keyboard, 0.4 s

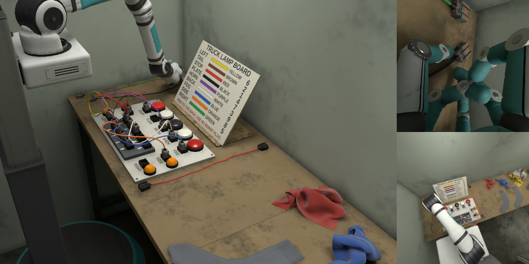R -88 852 1834, 31 56 77, 95 -25 -20, 28, tips 0 -35 147, 25 -10 108, -4 -6 133, -14 19 147, 20 6 93. Base. Camera 894, 0 54 84, 100 -1 0

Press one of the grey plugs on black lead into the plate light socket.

> d12 f17 w28 e4
